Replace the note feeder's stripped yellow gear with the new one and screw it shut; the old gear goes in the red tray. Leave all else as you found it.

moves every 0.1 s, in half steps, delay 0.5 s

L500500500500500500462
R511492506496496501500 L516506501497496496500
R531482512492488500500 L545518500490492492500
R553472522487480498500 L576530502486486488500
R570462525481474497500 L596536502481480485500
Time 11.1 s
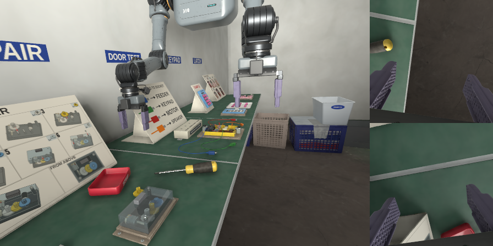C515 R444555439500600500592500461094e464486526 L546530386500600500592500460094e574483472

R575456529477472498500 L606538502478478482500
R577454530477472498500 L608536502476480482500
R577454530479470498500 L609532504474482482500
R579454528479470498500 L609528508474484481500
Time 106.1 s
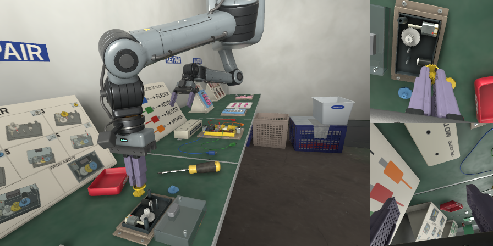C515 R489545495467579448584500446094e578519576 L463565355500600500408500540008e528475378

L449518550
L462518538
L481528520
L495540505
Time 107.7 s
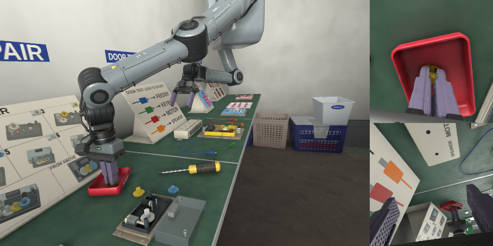C515 R489545495467579448584500446094e578519576 L436579381500600500409500540008e502482399

L502478500
L500466498
L502462498500500500512
L515468493
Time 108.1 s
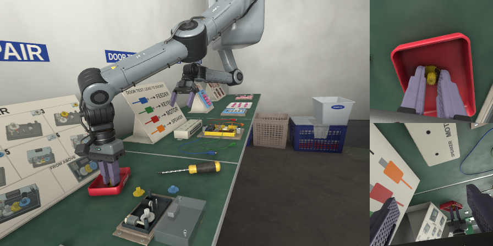C515 R489545495467579448584500446094e578519576 L436580381500600500409500540019e502482399

L534478483
L550484474e553506466
L561486466e562506462
L564494463
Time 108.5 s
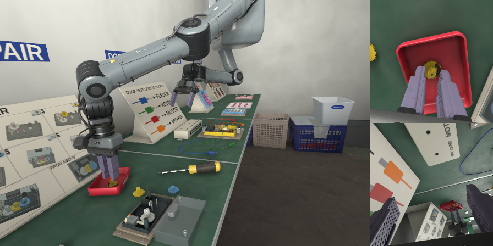C515 R489545495467579448584500446094e578519576 L436574381500600500409500540019e504481397

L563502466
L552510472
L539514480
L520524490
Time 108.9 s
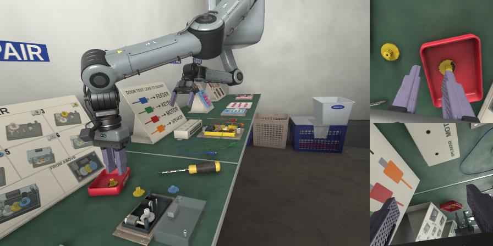C515 R489545495467579448584500446094e578519576 L445569377500600500408500540031e512482390

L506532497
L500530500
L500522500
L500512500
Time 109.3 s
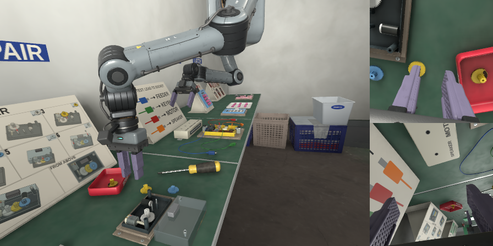C515 R489545495467579448584500446094e578519576 L457570370500600500408500540031e525481383

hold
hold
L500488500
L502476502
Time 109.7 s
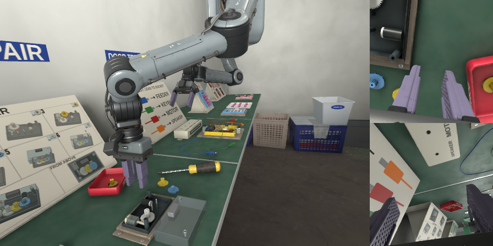C515 R489545496467579448584500446094e578519576 L459576369500600500409500540031e527483383

L516476509
L532486520
L551494531e552482474
L560500539e556476471
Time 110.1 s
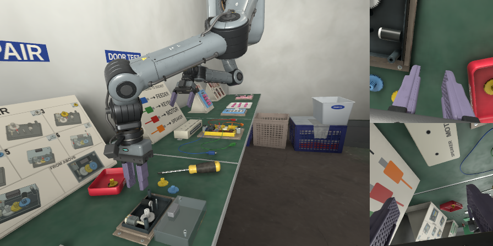C515 R489545495467579448584500446094e578519576 L459577369500600500409500540031e526483384

L553506535
L540512527
L519518515
L507522505
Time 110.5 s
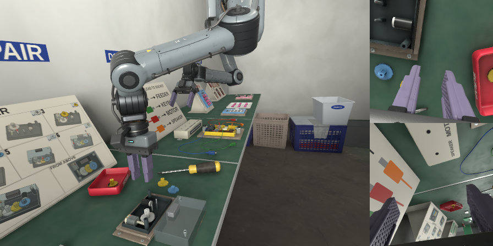C515 R489545495467579448584500446094e578519576 L464572372500600500408500540031e532482381

L500516502
hold
L500500498
hold
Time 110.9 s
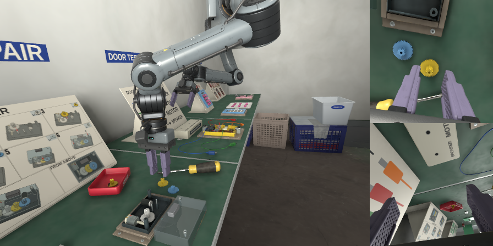C515 R489545495467579448584500446094e578519576 L474574379500600500409500540031e542478376

hold
hold
L500510498
L500518498
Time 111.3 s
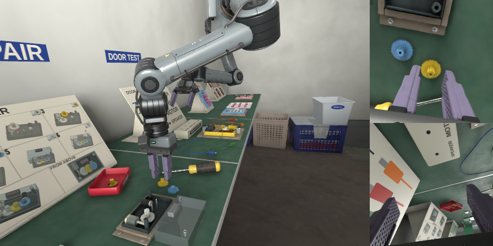C515 R489545495467579448584500446094e578519576 L475577380500600500408500540031e542479377

L500516500
L500512500
hold
L500502502
L500500500500500500468
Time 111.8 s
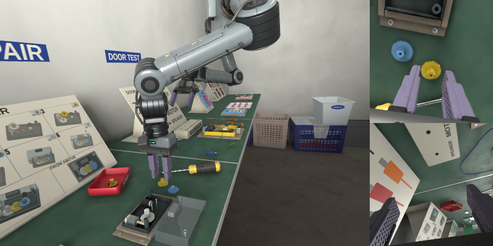C515 R489545495467579448584500446094e578519576 L475578379500600500409500540031e542479377

hold
hold
hold
hold
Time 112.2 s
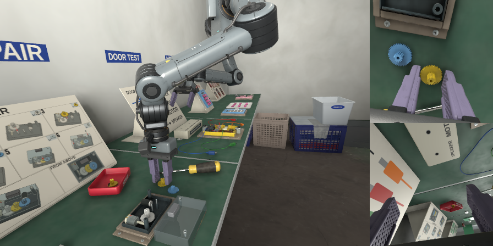C515 R489545495467579448584500446094e578519576 L475580379500600500409500540031e541481378

hold
hold
hold
hold
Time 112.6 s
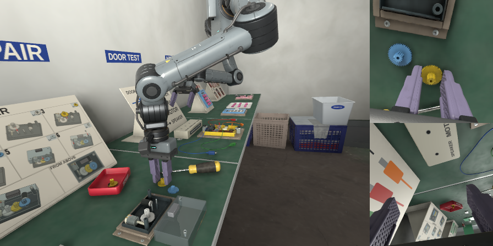C515 R489545495467579448584500446094e578519576 L475580379500600500409500540020e541481378

hold
L500486500
L500468500
L500450500
L499440496
L498452478
L497470454
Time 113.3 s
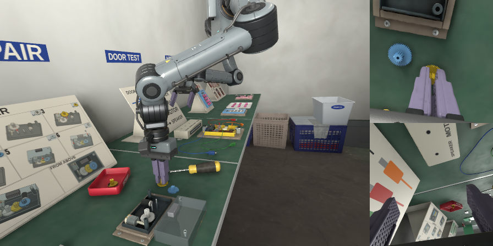C515 R489545495467579448584500446094e578519576 L475580379500600500409500540008e541481378

L496480427
L493484410
L492494402
L494506403
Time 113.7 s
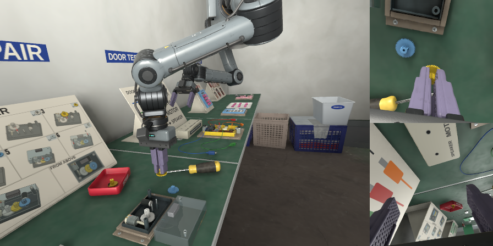C515 R489545495467579448584500446094e578519576 L475570379500600500409500540008e543476375

L496516423
L495518444
L498520470
L500520490
